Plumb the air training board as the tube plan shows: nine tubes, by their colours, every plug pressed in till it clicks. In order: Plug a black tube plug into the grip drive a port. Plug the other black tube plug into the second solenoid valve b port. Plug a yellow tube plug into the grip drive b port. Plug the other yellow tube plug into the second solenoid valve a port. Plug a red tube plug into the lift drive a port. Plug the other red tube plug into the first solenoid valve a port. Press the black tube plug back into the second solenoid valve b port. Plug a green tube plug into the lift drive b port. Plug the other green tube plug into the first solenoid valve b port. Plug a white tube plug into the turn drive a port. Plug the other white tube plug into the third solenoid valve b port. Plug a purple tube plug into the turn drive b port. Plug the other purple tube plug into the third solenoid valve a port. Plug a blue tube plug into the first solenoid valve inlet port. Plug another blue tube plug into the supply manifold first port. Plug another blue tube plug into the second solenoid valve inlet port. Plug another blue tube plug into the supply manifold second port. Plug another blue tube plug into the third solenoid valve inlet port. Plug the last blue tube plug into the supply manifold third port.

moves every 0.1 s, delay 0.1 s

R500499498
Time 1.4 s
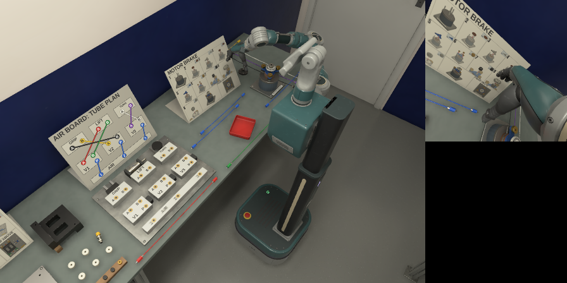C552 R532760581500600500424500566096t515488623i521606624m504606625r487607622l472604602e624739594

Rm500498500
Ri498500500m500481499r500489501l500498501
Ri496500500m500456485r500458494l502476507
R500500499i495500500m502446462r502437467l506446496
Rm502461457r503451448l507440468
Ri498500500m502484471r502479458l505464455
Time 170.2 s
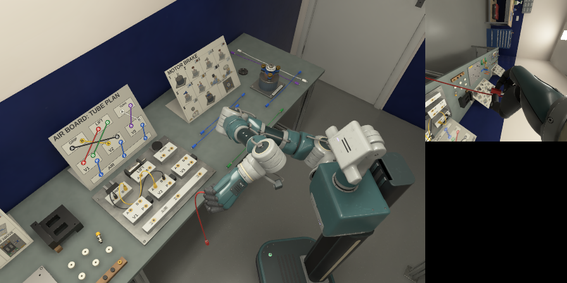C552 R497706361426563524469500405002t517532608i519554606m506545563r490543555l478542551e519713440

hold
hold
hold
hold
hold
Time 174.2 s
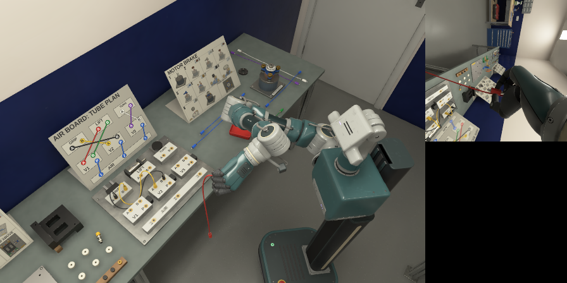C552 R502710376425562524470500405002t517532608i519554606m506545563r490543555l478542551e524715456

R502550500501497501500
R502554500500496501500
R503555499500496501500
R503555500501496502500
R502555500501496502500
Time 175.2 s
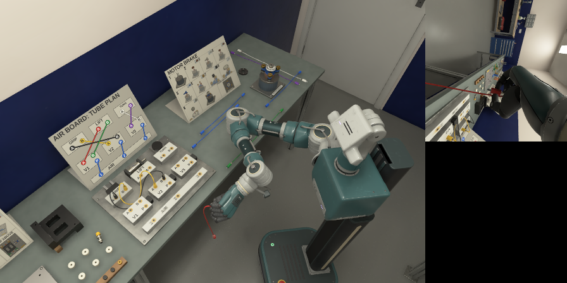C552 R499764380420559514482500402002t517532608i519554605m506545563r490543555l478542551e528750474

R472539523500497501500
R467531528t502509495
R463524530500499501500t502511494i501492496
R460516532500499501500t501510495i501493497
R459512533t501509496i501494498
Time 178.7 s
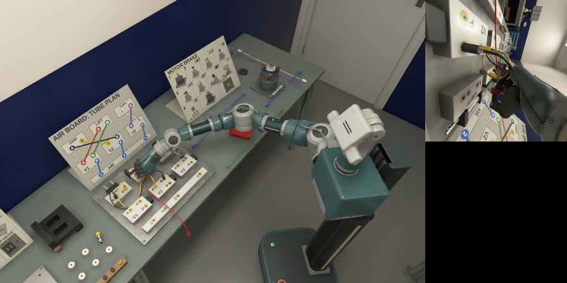C552 R418797444419558511486500401002t517533608i519555608m506545563r490543555l478542551e536756485

R501501499498500500500
R500504499495500499500
R500506499494500498500
R500504499494500498500
R500504499494500498500
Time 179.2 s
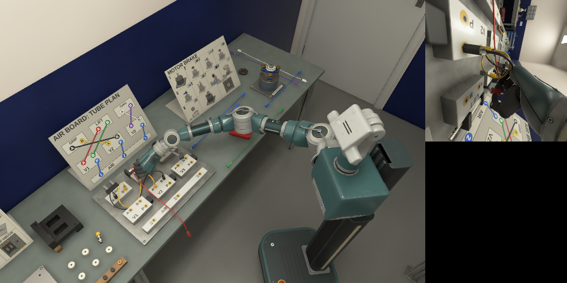C552 R417799444420560507486493401002t517533608i519555608m506545563r490543555l478542551e536758484

R500504499494500498500
R499504499495500498500
R499505499495500498500
R499505499495499498500
R500506499495500498500
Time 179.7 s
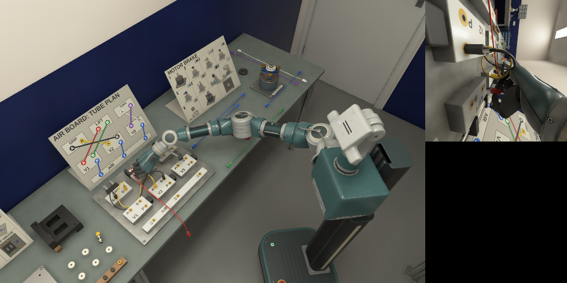C552 R416802443423563501486484402002t517533608i519555608m506545563r490543555l478542551e535762480

R501506499497500499500
R502506499
R502505500
R502504499
R504502499
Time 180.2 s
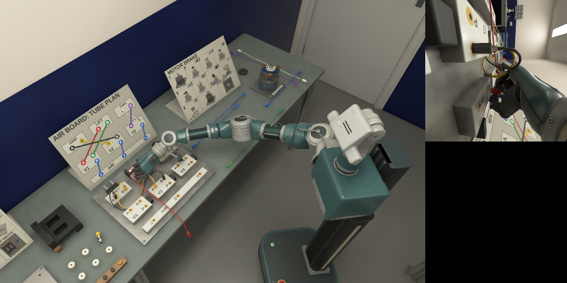C552 R416805443423564498486480403002t516533608i519556608m506545563r490543555l478542551e534764477

R506501498t502511494i502492496
R507501499t503513493i502490495
R507501499t503514492i502489494
R507502499t503516491i502488492
R507502499t503517490i502486491
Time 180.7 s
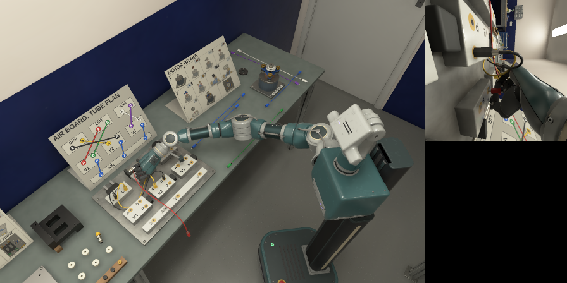C552 R417805443423564498486480403001t516534607i519556608m506545563r490543555l478542551e536765479

R506503499t504517490
hold
hold
R504503500
hold
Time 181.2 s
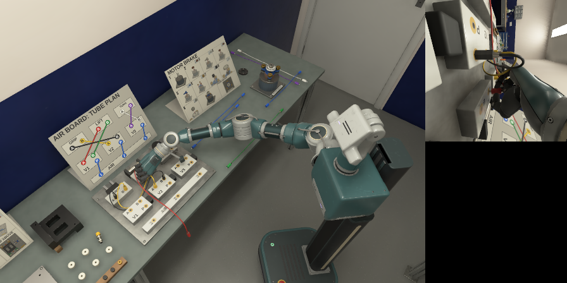C552 R418805443423564498486480403001t514535607i520556607m506545563r490543555l478542551e536765480

hold
R504503501496500500500t505519488i502483489
R504503502492500501500t505520487
R504505502493500501500t506520487
R503507501496500500500i503482488
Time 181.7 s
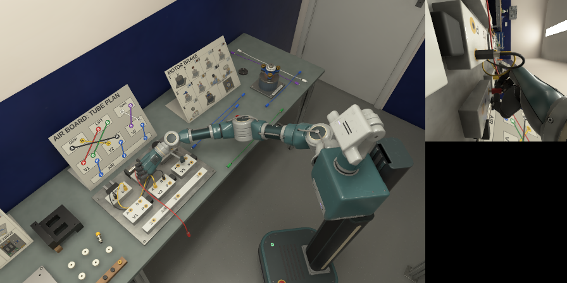C552 R418805443422563493486473405000t514535607i519556607m506545563r490543555l478542551e537767480

R503508500
R504510500499500500500
R504511501499500500500
R504512501
R504513500500500499500
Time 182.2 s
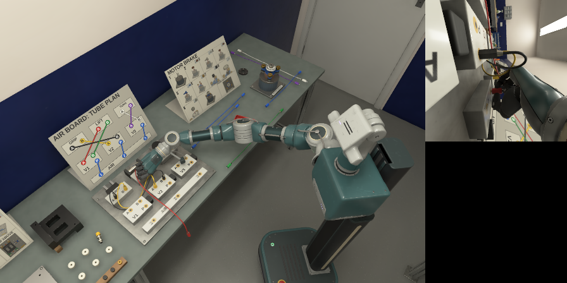C552 R418806443422562491486469406000t513536606i519556607m506545563r490543555l478542551e537769478

R504514500
R504511500
R504510500
R504507500
R504504501e500498503
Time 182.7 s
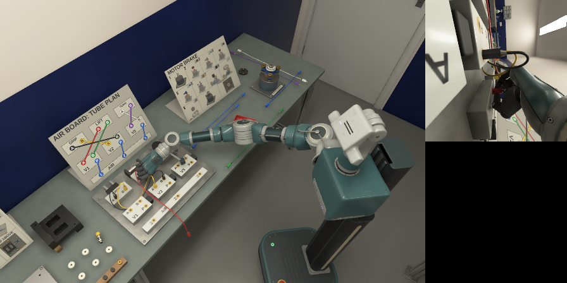C552 R418807443422562491486468406000t513536606i519556607m506545562r490543555l478542551e537770477

hold
hold
hold
R504504500502499500500
hold
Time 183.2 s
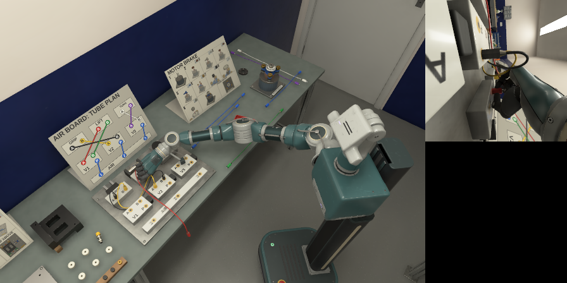C552 R418807443422562491486468406000t513536606i519556607m506545562r490543555l478542551e537769478

R503505500
R503507500
R504508500500500499500
R504510501
R504511501499500499500
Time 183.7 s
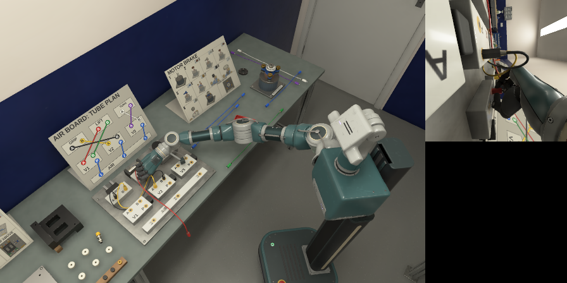C552 R418807443422562490487469406000t513536606i519556607m506545562r490543555l478542551e537769477

R504512501
R504514501
R503515501
hold
hold
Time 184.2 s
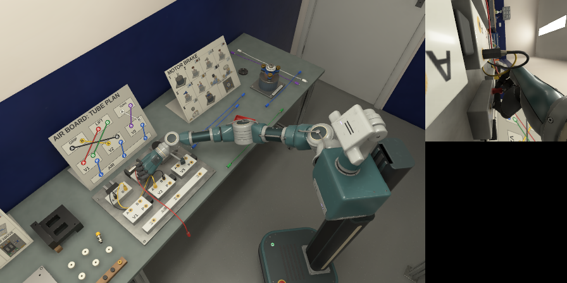C552 R418807443422561490487467406000t513536606i519556607m506546562r490543556l478542551e536770476

R504511501
R504508501
hold
R504508501501500500500
hold
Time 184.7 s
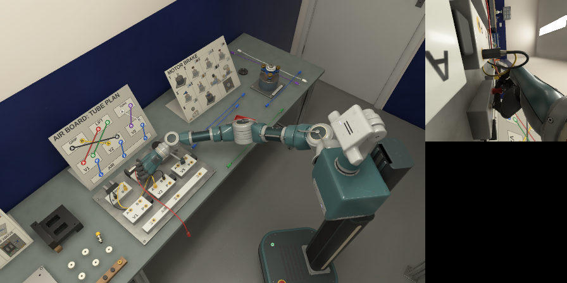C552 R418807443422562490487468406000t513536606i519556607m506546562r490543556l478542551e536769477

hold
hold
R503508500e500506495
Re501511492
Re502513490
Re502514489
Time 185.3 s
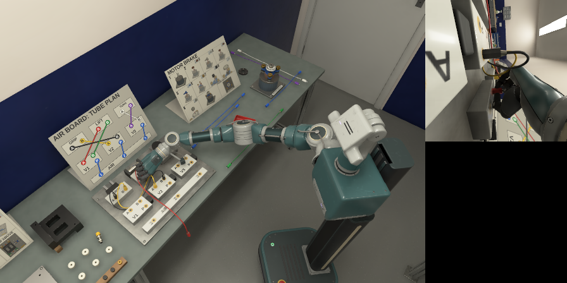C552 R418807443422561490487468406000t513536606i519556607m506546562r490543556l478542551e537771476

R504508500e501514489
Re501514488
Re500513486
Re500512486
Re500511485
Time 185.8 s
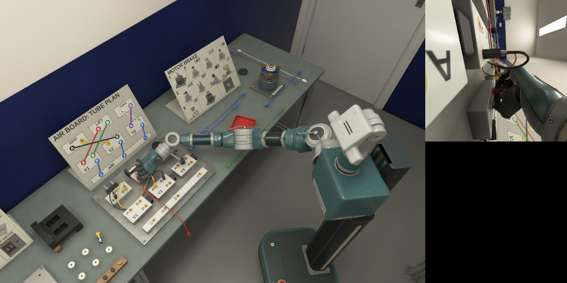C552 R418807443422561490487468406000t513536606i519556607m506545562r490543556l478542551e538777471

R504509499e499510485
R503506499t506515491i502486491m500499502r500500501l500499501e498506487
R502502498500499499500t505504497i500498497m500497504r500499503l501498504e498502492
R502501498t504493501i498510500m500499509r500498508l500499505e498501495
R502501498t503490501i498513500m500499510r500498505l501498507e499500497
